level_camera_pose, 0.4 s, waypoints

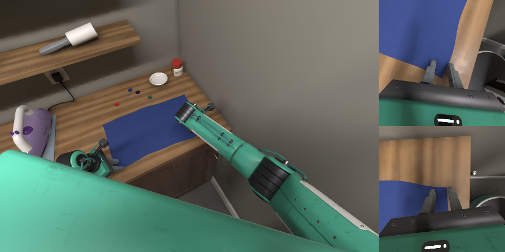R 60 778 507, 33 90 28, 62 2 -79, 28. L -298 778 326, 37 87 32, 60 3 -80, 28. Camera 1639, 0 83 56, 100 0 0
R515694377533590528562502421028 L425694331537587532560503420028

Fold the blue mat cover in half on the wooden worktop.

R514696378533590527562501421016 L425696332537588531560503420016
